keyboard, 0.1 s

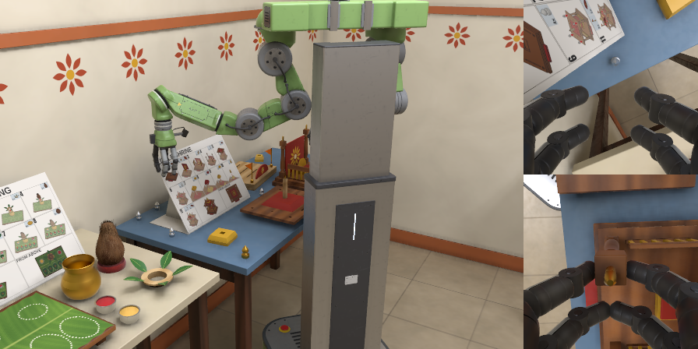R 253 690 2249, -5 99 -9, -85 0 52, 19, tips 19 -17 147, 18 18 147, -18 6 143, -18 -8 143. L -336 639 1803, 0 100 0, 50 0 -87, 37, tips 19 27 147, 18 -26 147, -18 -26 147, -18 26 147. Base. Camera 895, 0 34 94, 100 0 0

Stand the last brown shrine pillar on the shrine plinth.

R> f1 thumb 0 -2 0 index 0 1 0 middle 0 2 0 ring 0 -2 0
